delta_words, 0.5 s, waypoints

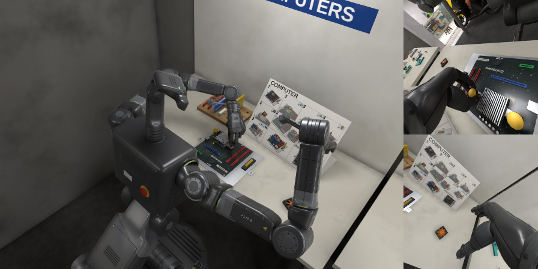R 367 776 707, 0 100 0, 69 0 72, 96, tips 15 -12 123, 21 106 124, 4 106 125, -13 107 122, -28 104 102. L 147 1041 1052, 0 100 0, -18 0 98, 15, tips 19 -31 124, 25 -61 126, 6 -61 125, -10 -43 56, -22 -41 51. Base. Camera 1110, 0 69 72, 100 -1 0

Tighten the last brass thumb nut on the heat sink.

R right 0 L left 1 cw 6 close 15t493474489i497516494m500512495r500500500l500500500 B500500500
